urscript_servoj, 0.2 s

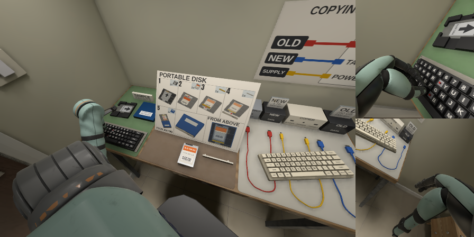R joints -45 67 55 130 100 -73 32, 299 -479 172, 0 0 -100, 100 0 0, 81, tips 13 -10 103, 18 89 104, 3 90 105. L joints -5 18 62 129 52 -138 89, 160 610 79, 1 1 -100, 7 -100 -1, 11, tips 14 -27 105, 19 -51 106, 5 -50 105. Torso joints 230. Base. Head 39 43. Camera 126 52 551, 46 46 -76, 63 -77 -9
servoj([-0.7904, 1.1653, 0.9615, 2.2689, 1.7388, -1.2710, 0.5510]) # right
rq_move(0) # right
set_thumb([0.013, -0.010, 0.103]) # right
set_index([0.018, 0.089, 0.104]) # right
set_middle([0.003, 0.090, 0.105]) # right
servoj([-0.0947, 0.3131, 1.0782, 2.2596, 0.8999, -2.4009, 1.5542]) # left
rq_move(219) # left
set_thumb([0.014, -0.027, 0.105]) # left
set_index([0.019, -0.051, 0.106]) # left
set_middle([0.005, -0.050, 0.105]) # left
set_torso([0.230])
set_base([0.000, 0.000, 0.0000])
set_head([0.6869, 0.7536])

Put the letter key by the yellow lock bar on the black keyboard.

servoj([-0.0556, 0.2714, 1.0747, 2.2249, 0.7883, -2.4410, 1.6513]) # left
rq_move(255) # left
set_thumb([0.015, -0.034, 0.104]) # left
set_index([0.019, -0.047, 0.104]) # left
set_middle([0.005, -0.047, 0.104]) # left
